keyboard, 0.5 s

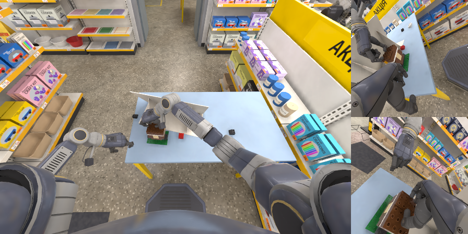R -135 624 354, 0 100 0, -100 0 7, 21, tips 16 19 106, 17 67 108, 7 43 74, -10 40 65, -21 39 59. L -278 668 239, 0 100 0, -94 0 -34, 34, tips 15 -13 110, 15 -80 110, 6 -43 74, -10 -40 66, -21 -39 59. Base. Head 0 56. Camera 1512, 0 83 56, 100 0 0

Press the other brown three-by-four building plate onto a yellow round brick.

R> f2 x10 thumb 0 7 0 index 0 -7 0 ring 0 0 1
